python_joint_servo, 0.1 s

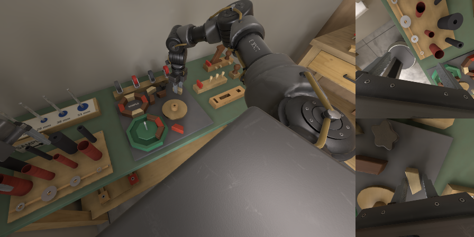R joints 95 42 -122 74 -64 11 -71, 578 -438 898, 0 0 -100, 25 -97 0, 36. L joints 125 26 -112 123 -68 23 -138, 440 179 1110, 0 0 -100, 61 -80 0, 110. Torso joints 779. Camera 106 -46 1464, 45 -37 -82, -64 -77 0
right.servo_j([1.666, 0.741, -2.122, 1.295, -1.119, 0.191, -1.242])
right.gripper.move(0.036)
left.servo_j([2.185, 0.457, -1.963, 2.143, -1.189, 0.401, -2.406])
left.gripper.move(0.110)
torso.move(0.779)

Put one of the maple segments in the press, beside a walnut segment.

right.servo_j([1.665, 0.742, -2.122, 1.295, -1.118, 0.191, -1.242])
right.gripper.move(0.000)
left.servo_j([2.184, 0.456, -1.963, 2.142, -1.189, 0.401, -2.407])
